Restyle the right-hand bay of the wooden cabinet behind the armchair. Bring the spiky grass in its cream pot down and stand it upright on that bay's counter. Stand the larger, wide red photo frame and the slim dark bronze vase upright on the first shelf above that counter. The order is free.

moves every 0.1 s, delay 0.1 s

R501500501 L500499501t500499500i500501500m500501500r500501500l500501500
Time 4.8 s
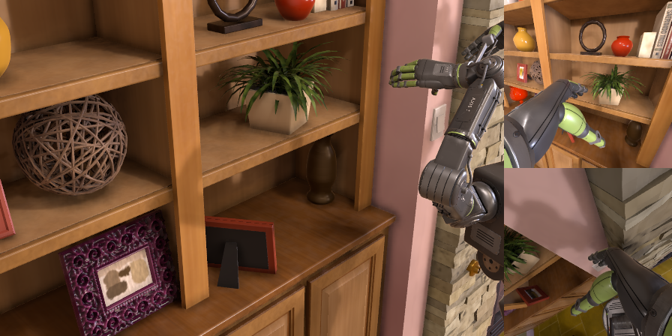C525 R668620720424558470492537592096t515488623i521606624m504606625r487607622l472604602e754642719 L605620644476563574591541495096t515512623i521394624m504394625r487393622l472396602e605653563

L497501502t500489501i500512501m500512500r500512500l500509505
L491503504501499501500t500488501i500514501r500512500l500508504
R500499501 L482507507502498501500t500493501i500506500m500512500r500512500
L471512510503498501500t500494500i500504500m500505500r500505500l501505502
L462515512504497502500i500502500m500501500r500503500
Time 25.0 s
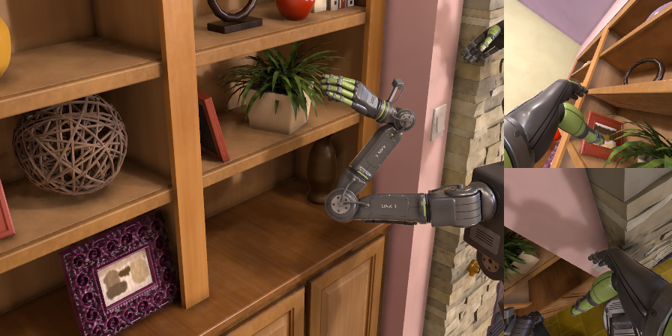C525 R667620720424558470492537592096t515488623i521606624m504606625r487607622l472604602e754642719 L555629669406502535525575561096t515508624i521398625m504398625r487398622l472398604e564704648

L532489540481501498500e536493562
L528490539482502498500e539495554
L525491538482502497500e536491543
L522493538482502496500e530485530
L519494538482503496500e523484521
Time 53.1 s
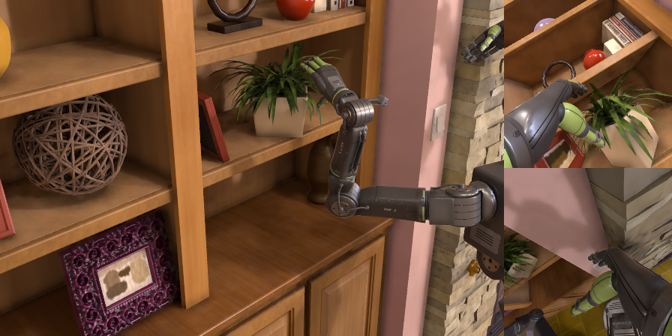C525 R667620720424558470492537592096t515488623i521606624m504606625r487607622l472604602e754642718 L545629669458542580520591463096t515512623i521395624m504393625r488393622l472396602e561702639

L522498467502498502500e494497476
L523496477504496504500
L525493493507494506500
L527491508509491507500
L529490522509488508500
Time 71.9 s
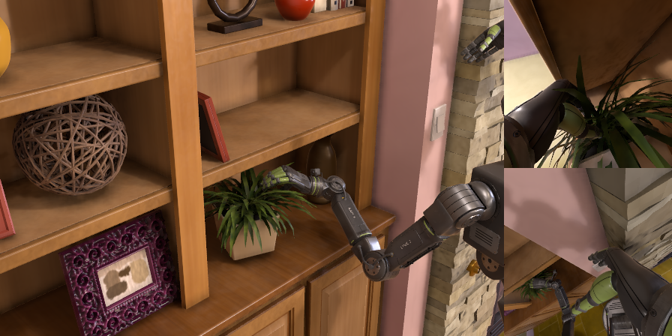C525 R667620720424558470492537592096t515488623i521606624m504606625r487607622l472604602e754642719 L507720690408537485535593514034t516498626i520445624m504454622r487439621l473428609e594761642

L503507499499500501500
L502506499
L502505499
hold
hold
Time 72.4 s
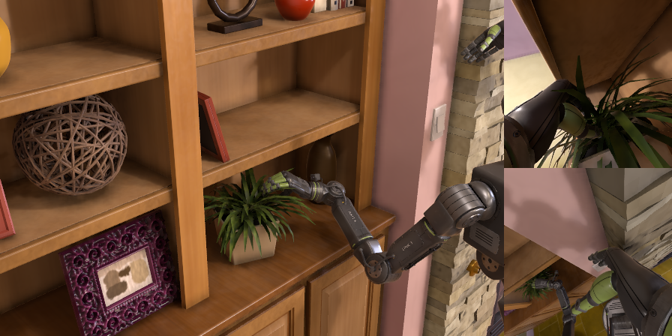C525 R667620720424558470492537592096t515488623i521606624m504606625r487607622l472604602e754642719 L507723690409537485536592514034t516497626i520444625m504453623r487438621l473427609e595762640

hold
L501502499500500499500t500474500i500511495
Lt500483501i501498501m499487504r500492502l499495501
Lt499502500i501473504m498462506r499473503l498482499
Lt499516497i501458501m498449503r500465502l497477496
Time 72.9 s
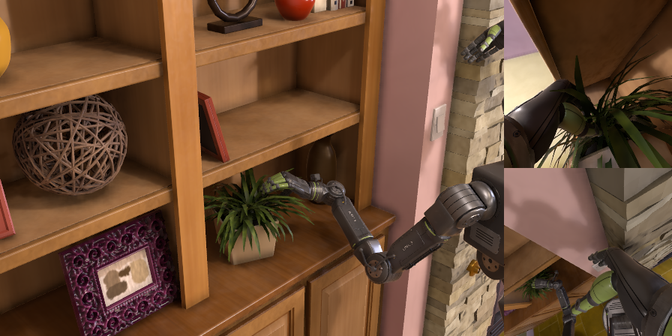C525 R667620720424558470492537592096t515488623i521606624m504606625r487607622l472604602e754642719 L507724690409539485537592513042t517494627i521435627m503438627r487427624l472418610e595762641

Lt498520496i500465499m501456498r501468498l500480494
Lt498520494i500477495r501480497l501486494
Lt499507498
Lt500501500
Lt500498501
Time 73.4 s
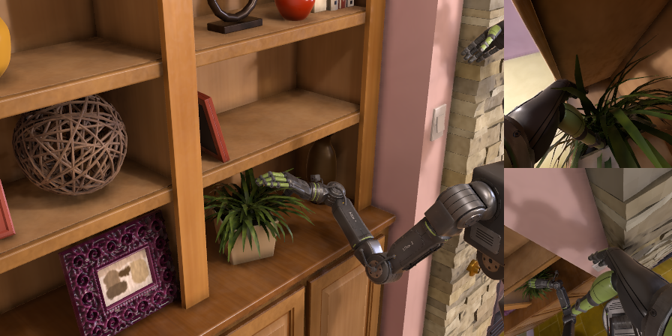C525 R667620720424558470492537592096t515488623i521606624m504606625r487607622l472604602e754642719 L507724690409538485536592514096t515514622i521399626m504394625r488393622l472396602e595762640

hold
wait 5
L502498500500500499500
L502498500499500498500
L501498500499499498500
L501498499499499498500
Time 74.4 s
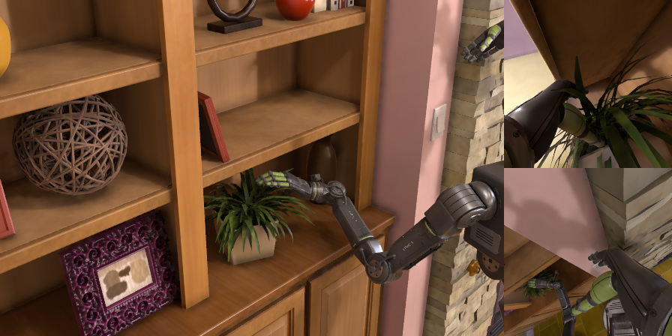C525 R667620720424558470492537592096t515488623i521606624m504606625r487607622l472604602e754642719 L507724690410540484538591513096t515513623i521399626m504394625r488393622l472396602e595762641

L502498499498499498500
L502498500498500498500
L502498500499500498500
L501498500499499498500
L501498499498499497500
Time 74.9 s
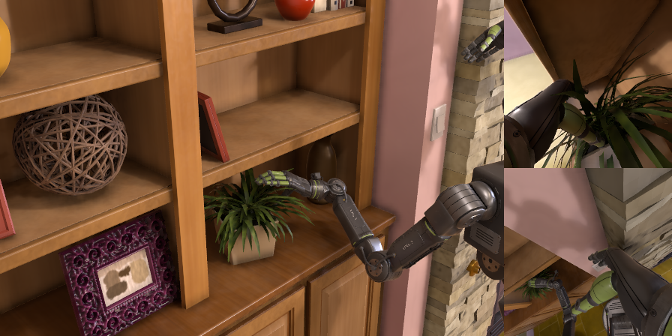C525 R667620720424558470492537592096t515488623i521606624m504606625r487607622l472604602e754642719 L507724690412543482542590511096t515513623i521399626m504394625r488393622l472396602e595761643

hold
L501499499
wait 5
L501499500
hold
hold
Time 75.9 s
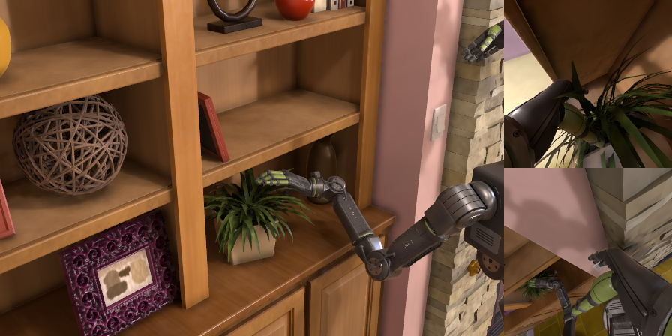C525 R667620720424558470492537592096t515488623i521606624m504606625r487607622l472604602e754642719 L507725690413545481544589510096t515513623i521399626m504394625r488393622l472396602e595761644

L500499499
hold
L502499499
L508498500
L515498501
L521499503e506504501
L524499504
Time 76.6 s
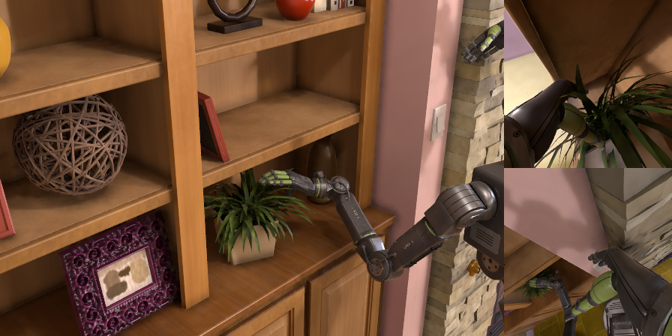C525 R667620720424558470492537592096t515488623i521606624m504606625r487607622l472604602e754642719 L512725691413545481544589510096t515513623i521399626m504394625r488393622l472396602e597762644

L522498503
L518498502
L510499501
hold
hold
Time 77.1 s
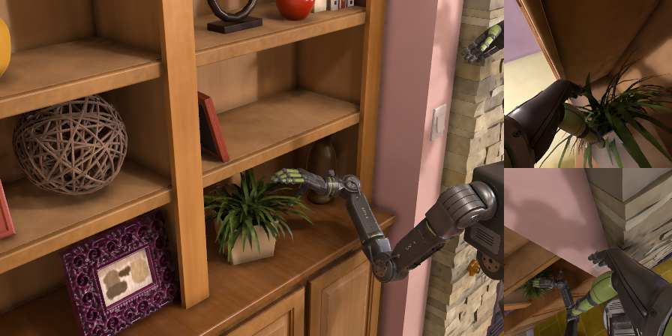C525 R667620720424558470492537592096t515488623i521606624m504606625r487607622l472604602e754642719 L520724693413545481544589510096t515513623i521399626m504394625r488393622l472396602e600764645

hold
hold
L508499500
L517499501
L528499504
L537498505
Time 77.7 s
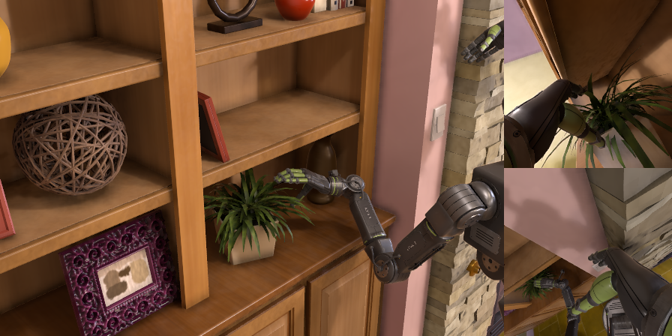C525 R667620720424558470492537592096t515488623i521606624m504606625r487607622l472604602e754642719 L526725694413545481544589510096t515513623i521399626m504394625r488393622l472396602e603765646

L543498506e511504504
L544499507e506502503
L544499507e503500504
L544499508501500499500e505499507
L543497510504502498500e512499511
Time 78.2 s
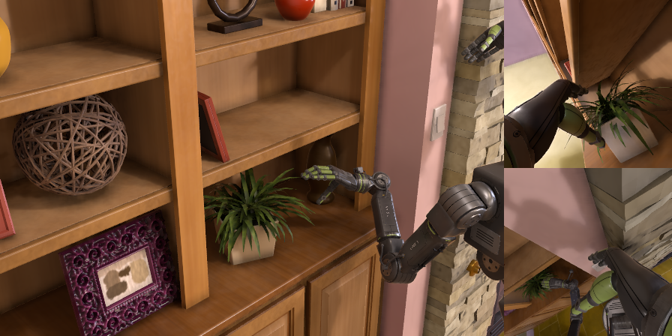C525 R667620720424558470492537592096t515488623i521606624m504606625r487607622l472604602e754642718 L549724700413545482544589511096t515513623i521399626m504394625r488393622l472396602e608767648

L539496513507505496500e518500514
L529495515511508495500
L518495515514509494500
L510495515515510494500
L504494514515510494500
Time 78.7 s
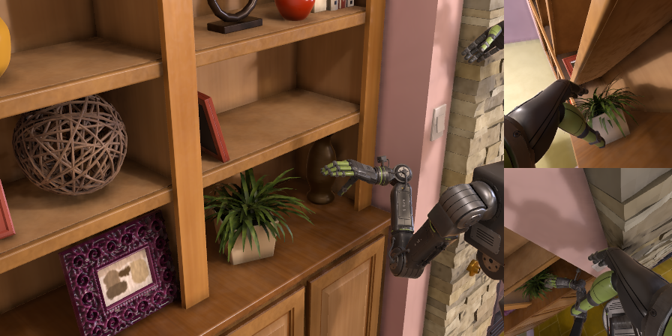C525 R668620720424558470492537592096t515488623i521606624m504606625r487607622l472604602e754642719 L562723709415553501552583521096t515513623i521399626m504394625r488393622l472396602e615767654

L501495513516510494500e493496504
L501495513516510494500e488495502
L499495513515510494500e490496501
L499495513515510493500e486494500
L498495513515510493500e478493497
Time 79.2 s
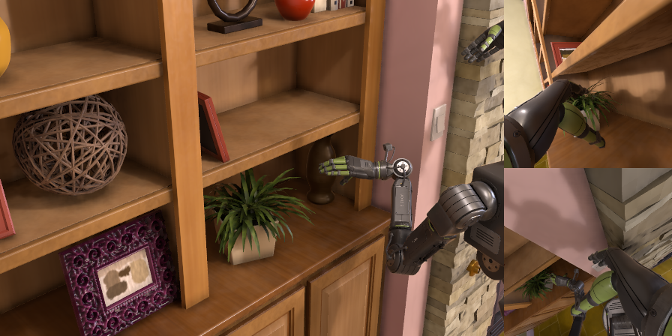C525 R668620720424558470492537592096t515488623i521606624m504606625r487607622l472604602e754642718 L563721719425556536566567533096t515513623i521399626m504394625r488393622l472396602e611764655

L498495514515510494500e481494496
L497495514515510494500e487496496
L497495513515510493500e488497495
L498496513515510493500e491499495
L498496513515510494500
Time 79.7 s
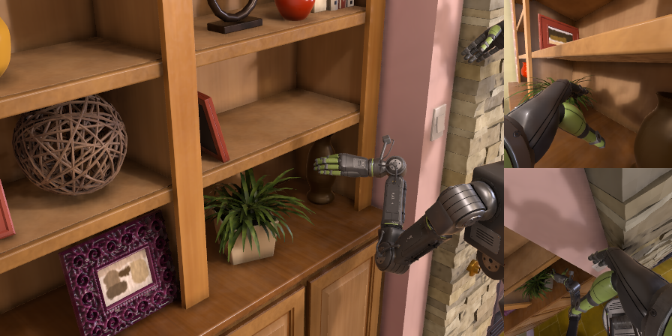C525 R667620720424558470492537592096t515488623i521606624m504606625r487607622l472604602e754642719 L562719728441549564580549536096t515513623i521399626m504394625r488393622l472396602e603762653

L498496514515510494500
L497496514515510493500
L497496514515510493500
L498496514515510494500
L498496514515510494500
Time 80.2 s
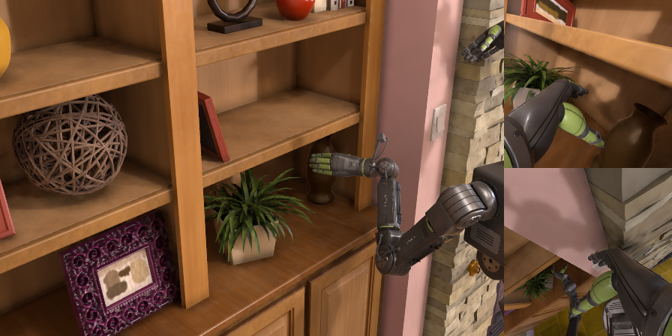C525 R668620720424558470492537592096t515488623i521606624m504606625r487607622l472604602e754642719 L560717737460533585590530531096t515513623i521399626m504394625r488393622l472396602e604763651

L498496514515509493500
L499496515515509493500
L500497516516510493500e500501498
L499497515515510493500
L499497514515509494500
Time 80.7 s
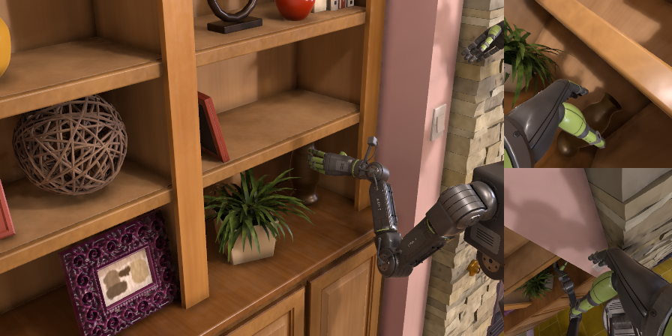C525 R668620720424558470492537592096t515488623i521606624m504606625r487607622l472604602e754642718 L560715746477513597597512521096t515513623i521399626m504394625r488393622l472396602e605764650

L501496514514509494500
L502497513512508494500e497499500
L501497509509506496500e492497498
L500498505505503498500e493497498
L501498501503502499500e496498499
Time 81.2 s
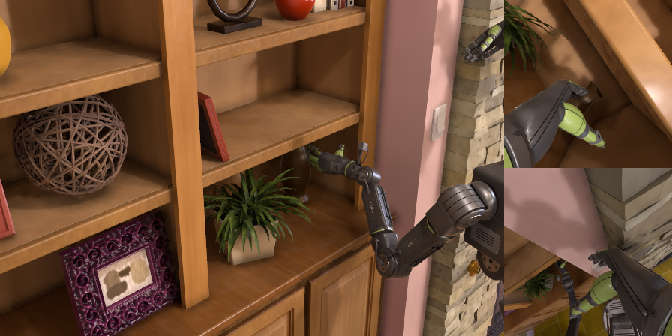C525 R667620720424558470492537592096t515488623i521606624m504606625r487607622l472604602e754642718 L560713753492492599600500508096t515513623i521399626m504394625r488393622l472396602e604764650

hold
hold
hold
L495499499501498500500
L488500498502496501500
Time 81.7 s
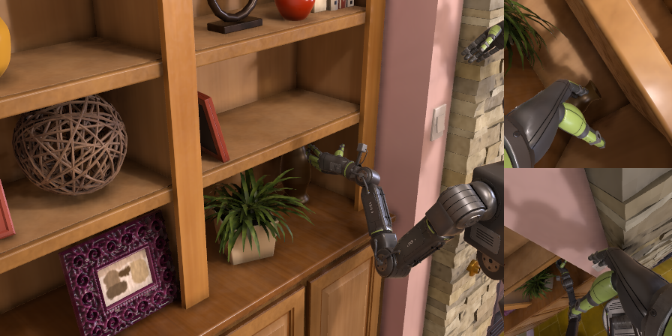C525 R668620720424558470492537592096t515488623i521606624m504606625r487607622l472604602e754642718 L559713753491490599600500509096t515513623i521399626m504394625r488393622l472396602e604764650

L478500497504494501500
L471501496505492501500e504499506
L468501497506491501500e497496505
L468501498506491500500e496494507
L475500506504494500500
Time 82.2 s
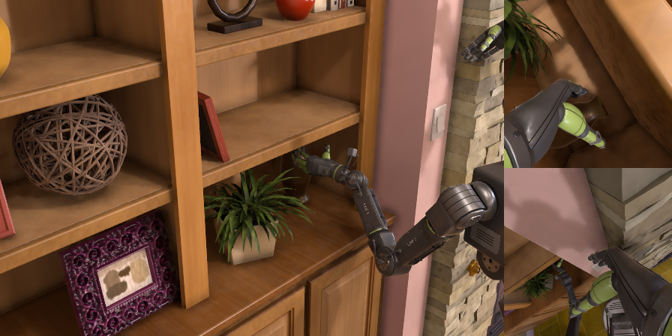C525 R667620720424558470492537592096t515488623i521606624m504606625r487607622l472604602e754642719 L544713751478481596597500522096t515513623i521399626m504394625r488393622l472396602e604762652

L485500516502496500500
L491500526
L494500532
L495499530e502481525
L496499524500500500500
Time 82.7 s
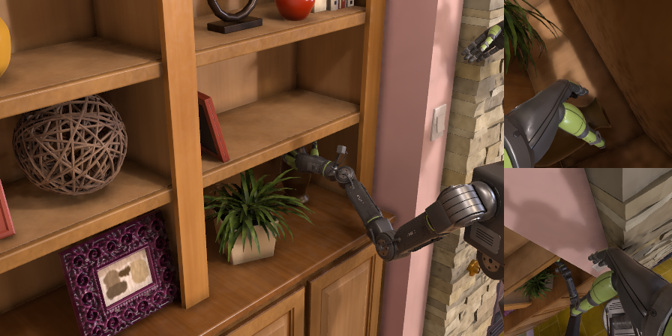C525 R668620721424558470492537592096t515488623i521606624m504606625r487607622l472604602e754642718 L537714765475479595597500526096t515513623i521399626m504394625r488393622l472396602e606755666

L496499517
L497498512
L499498506
hold
hold
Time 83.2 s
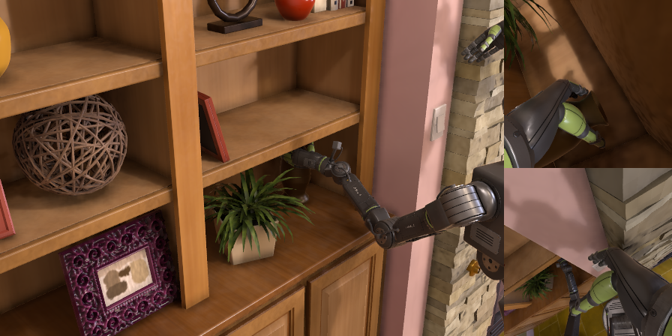C525 R667620720424558470492537592096t515488623i521606624m504606625r487607622l472604602e754642718 L535714771475480595597500526096t515513623i521399626m504394625r488393622l472395602e606750671

hold
Lt500495501i500502499m500506500r500505500
Li500502499
Lt500494501i500503500m500505500
Lt500493500i500505500m500506500r500504500
Lt500494500i500506500
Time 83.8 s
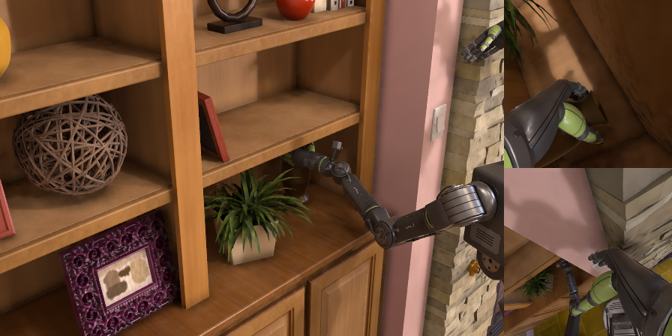C525 R667620720424558470492537592096t515488623i521606624m504606625r487607622l472604602e754642718 L535714771475480595597500526088t515505624i521402625m504401625r488399622l472395602e606750671

Lt500494500m500505500r500504500
Lt500494500i500505500m500505500r500504500
Lt500493500i500506500m500505500r500504500
Lt500494500i500506500m500505500r500504500
Lt500494500i500505500m500505500r500504500
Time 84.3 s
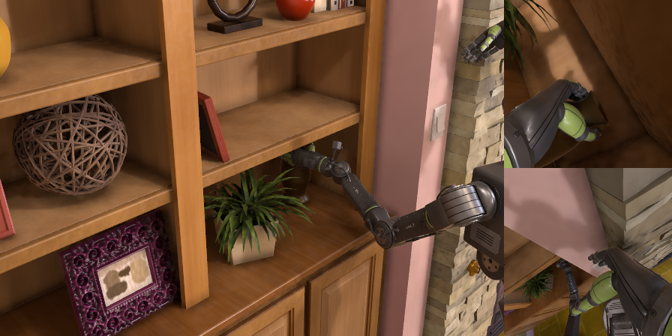C525 R667620720424558470492537592096t515488623i521606624m504606625r487607622l472604602e754642718 L535714771475480595597500526069t515495624i521412625m504409625r488405622l472395602e606750671

Lt500495500i500506500m500505500r500504500
Lt500495500i500505500m500505500r500504500
Lt500495500i500505500m500505500r500504500
Lt500501500i501500500m500505500r500504500
Lt500501500m500505500r500504500
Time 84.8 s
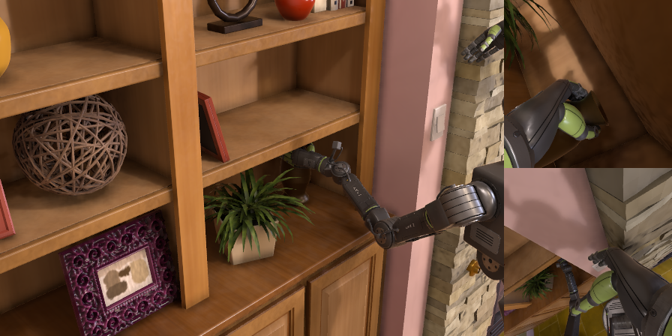C525 R667620720424558470492537592096t515488623i521606624m504606625r487607622l472604602e754642718 L535714771475480595597500526059t515491624i521416625m504417625r488411622l472395602e606750671

Lm500505500r500499500
Lt500492500i500504500m500501500r499500500
Lt501479498i499510499m500503499r500501500
Lt502468495i499516499m500506499r500503500l500502501
Lt503468494i500517498m500509498r500504500
Lt503468494i500519498m500510498
Lm500511498r500505500l499501501
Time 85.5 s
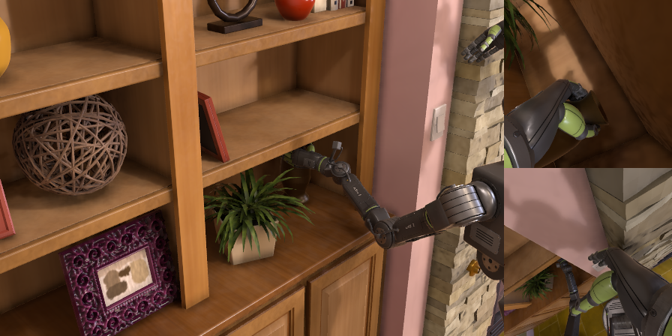C525 R667620720424558470492537592096t515488623i521606624m504606625r487607622l472604602e754642718 L535714771475480595597501526055t515488624i521417625m504418625r488411622l473396602e606750671

L502498500
Lm500510498
hold
L502496500
L502492500
L501488500
L501485499
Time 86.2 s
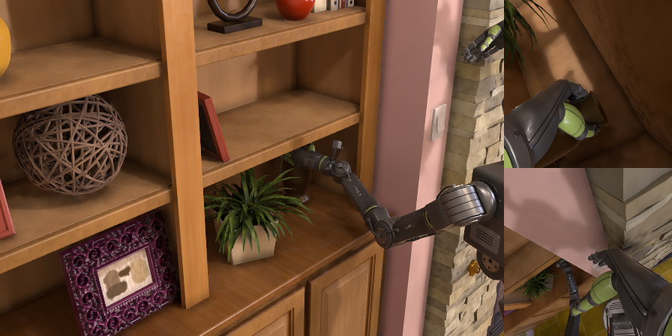C525 R667620720424558470492537592096t515488623i521606624m504606625r487607622l472604602e754642718 L535714771475481595597500526055t514489624i520418625m504419625r487412622l472395602e606750671

L502484497
hold
L502489497
Lt507467493
hold
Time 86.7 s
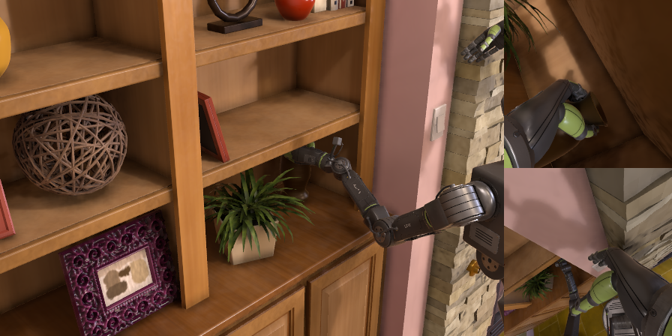C525 R667620720424558470492537592096t515488623i521606624m504606625r487607622l472604602e754642718 L535710771475480595597500526055t512489624i520418625m503419625r487412622l472396602e605749671

L504496496
L509495491501499499500
L516492483501498498500
L524488473501498499500
L531487464501497499500e506521479
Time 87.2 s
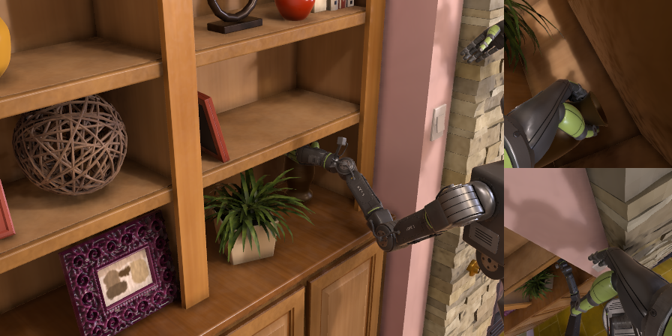C525 R667620721424558470492537592096t515488623i521606624m504606625r487607622l472604602e754642718 L541709765472480594596498528055t512489624i520418625m504419625r487412622l471396602e609754668

L535487459501496500500e495520472
L537489458500496500500t509467493r500504500e488516470
L538492458500496500500e485513470
L538494460501495500500e491511474
L539495460501495501500e503512479
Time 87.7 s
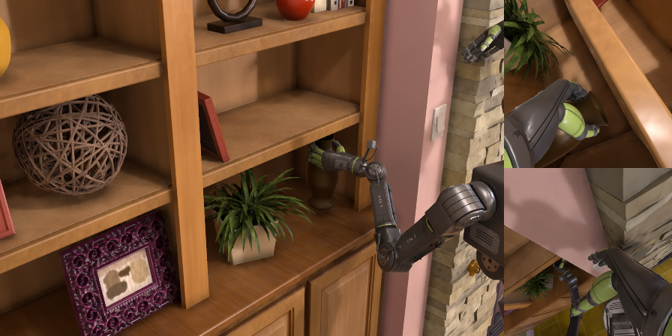C525 R667620720424558470492537592096t515488623i521606624m504606625r487607622l472604602e754642718 L561706744465480591593497536055t513489624i520417625m504419625r487412622l472396603e606764652

L539494459501494501500e504510483
L540492459501494500500e507509488
L538484462501494500500e505504498
L536476466501493501500e501497510
L529465473501493501500e493486525
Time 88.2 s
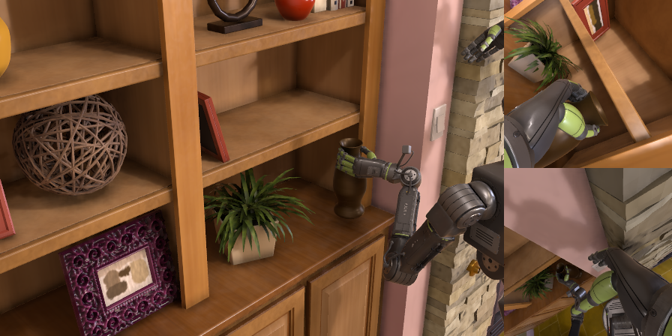C525 R667620720424558470492537592096t515488623i521606624m504606625r487607622l472604602e754642718 L582701725455480587589498546055t514489624i520417625m504419625r487412622l472396603e609767648

L521454482501494500500e495477539
L513444488501495501500e501472546
L507442491e504468546
L502441491e501464543
L498441490e498460539
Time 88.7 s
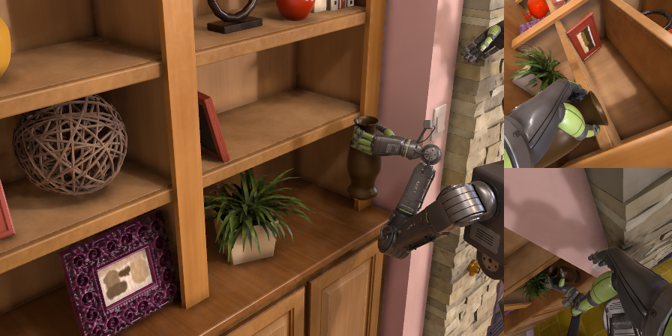C525 R667620721424558470492537592096t515488623i521606624m504606625r487607622l472604602e754642719 L588675719449480584586498552055t514489624i519417625m504419625r487412622l472396603e608752670

L495442489501501500500t508467493i502519498m500508499r499504500l499500500e496457535
L493442489501503500500e495455531
L492443489501504500500e493453526
L492443489501504501500e493451521
L491442489500505501500e494450518
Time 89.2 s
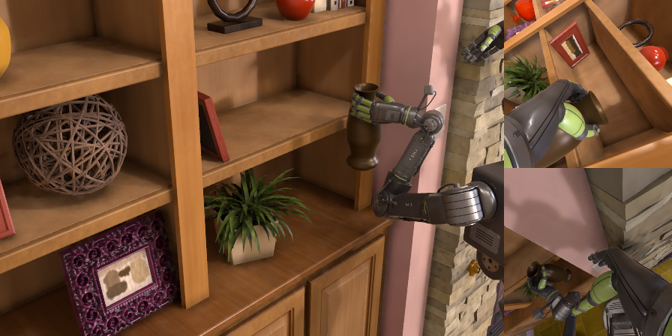C525 R667620720424558470492537592096t515488623i521606624m504606625r487607622l472604602e754642718 L585649714453480586588497548055t514489625i520417625m503419625r486412622l471397603e605732684

L490442490500505500500e496449515
L489443494501505500500e497448510
L486444499501506500500e495452505
L480451505501506500500e494461501
Re499500501 L473462514501506501500e484476493
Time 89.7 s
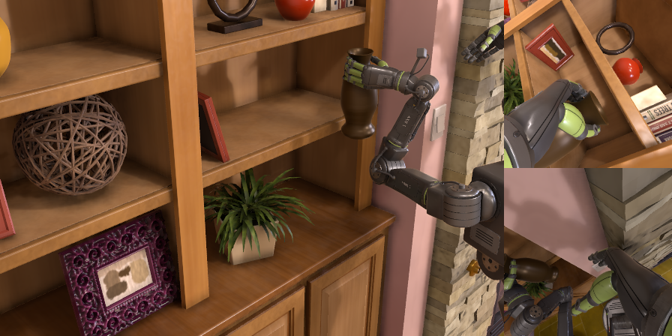C525 R668620720424558470492537592096t515488623i521606624m504606625r487607622l472604602e754642718 L576618713463480591593498537055t515489625i520417625m503419625r486412622l471397603e602700690

L466475523501506501500e471488485
L460487528501507500500e464496479
L458494531501507500500e473503483
L458497532501507500500e484501489
L461495532501506500500e491498493
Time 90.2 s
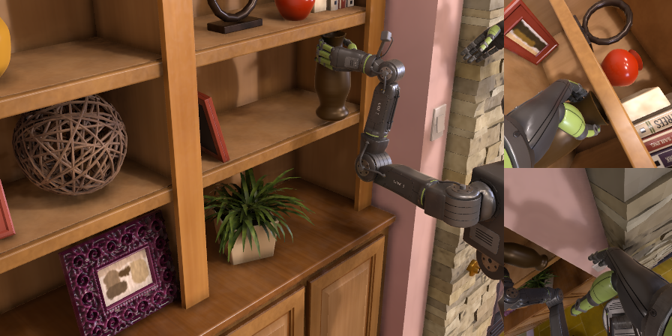C525 R667620720424558470492537592096t515488623i521606624m504606625r487607622l472604602e754642719 L554613729475480595597498525055t514489625i520417625m503419625r486412622l471397603e589697681

L463494532501506500500e494492495
L469495527501505500500e495492495
L477499520501504500500
L486503512t506467493r501504500l500499499
L495506503
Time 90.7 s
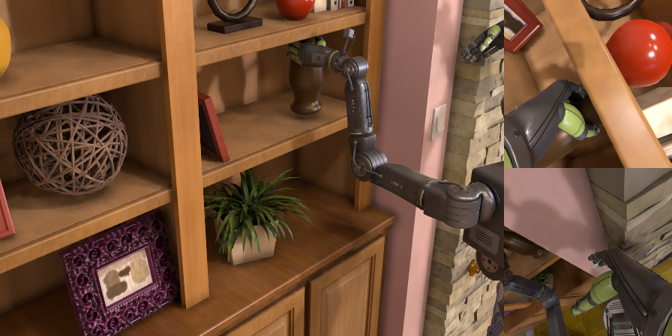C525 R667620720424558470492537592096t515488623i521606624m504606625r487607622l472604602e754642718 L537614742483480597599497516055t514489624i520417625m503419626r487412622l471397603e586695679

L501507499
L504506498
L504504498
hold
hold
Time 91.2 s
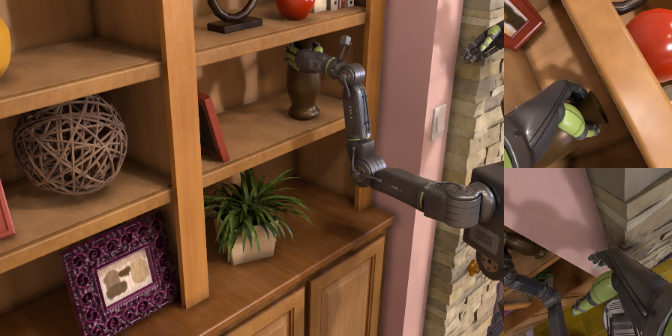C525 R667620720424558470492537592096t515488623i521606624m504606625r487607622l472604602e754642718 L537619742483480596599498517055t514489625i520417626m504419626r487412622l472397603e586700679

L502498500
hold
L502500499t503483498i501510499m500504499r500502500l500499500
Lt499500500i499500500m500501500r499500500
Lt500502500i500498500m500498500r500498500l500498499
Lt500503500i500495500m500495500r500495500l500497498
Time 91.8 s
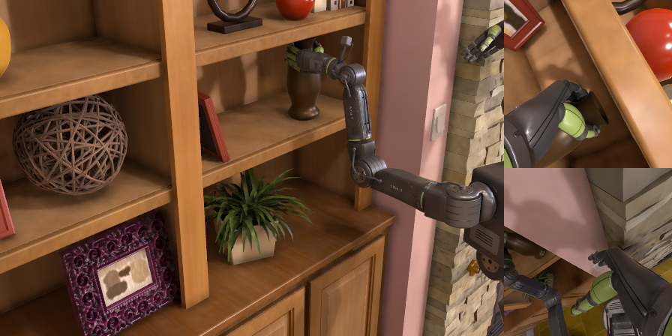C525 R668620720424558470492537592096t515488623i521606624m504606625r487607622l472604602e754642718 L538619742483479596599498517059t514492625i520417626m504419626r487412622l472396603e586700679

L500500499500500500500t501509500i501489500m500489500r500492499l500498499
Lt502517500i501482500m500480500r500484500
L499500498t503517498i500489500r500486500l499500500
Lt501509498i500494499m500491499r500494500
Lt500501500r500502499
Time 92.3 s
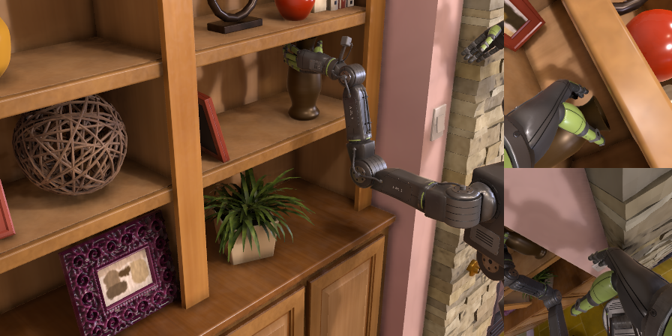C525 R667620720424558470492537592096t515488623i521606624m504606625r487607622l472604602e753642718 L537619742483479596599498517096t516511623i520402627m504398626r487395622l472395602e586700679

Lt499498501
Lt500498501
Ll500501501
Ll500503502
hold
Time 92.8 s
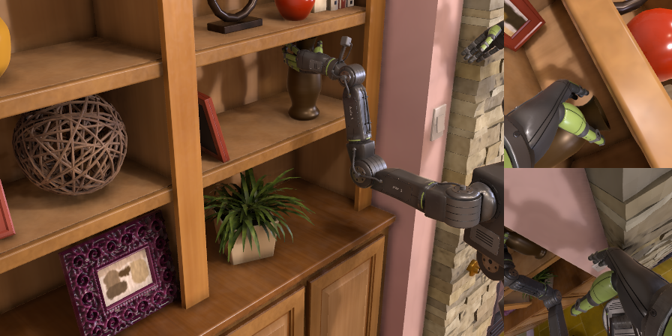C525 R667620720424558470492537592096t515488623i521606624m504606625r487607622l472604602e753642718 L537619742483479596599498517093t515509624i520402627m504398625r487398621l472396603e586700679

hold
L502498493
L503498486
L503498477
L504498470
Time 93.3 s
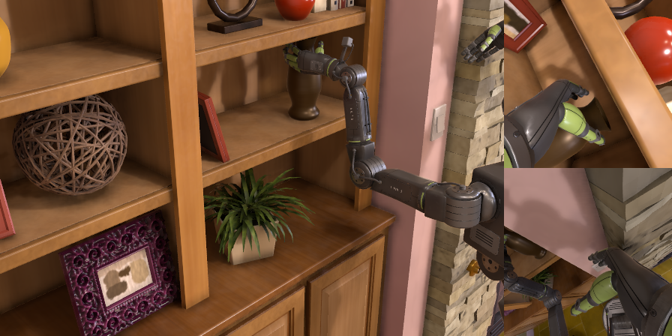C525 R667620720424558470492537592096t515488623i521606624m504606625r487607622l472604602e753642718 L538619737483479596599498517093t515509624i520402627m504398625r487398621l472398604e585701678

L504498466e490505491
L505498465e489503490
L508499463498501500500
L510501463496501500500
L514501461494500500500
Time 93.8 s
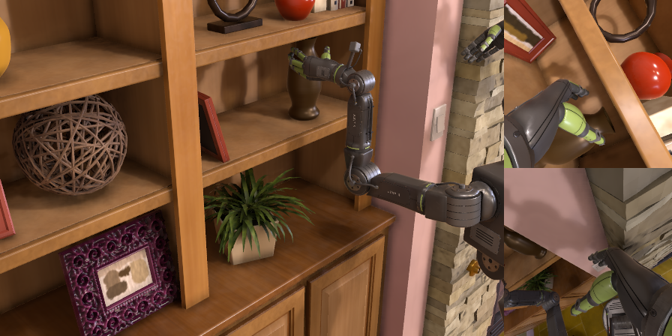C525 R667620720424558470492537592096t515488623i521606624m504606625r487607622l472604602e754642719 L542619720484481597599498516093t515509624i520402627m504398625r487398621l472398604e581703674

L517502459492500500500
L519503459491500500500
L519503459490500501500e489486488
L517503462491500501500e489485487
L515502466492500500500e491483488
